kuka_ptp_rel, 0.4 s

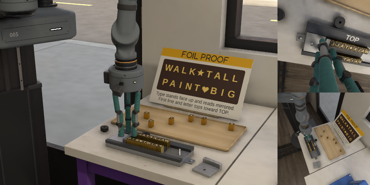R joints 10 -68 64 122 2 -7 -113, 368 221 50, 1 1 -100, 13 99 1, 28. Torso joints 867. Camera 1333 -431 587, -77 55 -34, 58 81 -1

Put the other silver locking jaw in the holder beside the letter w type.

PTP_REL {A1 -1.36, A2 4.47, A3 -1.27, A4 -4.13, A5 -1.18, A6 6.55, A7 9.63}
GRIP(32.8)
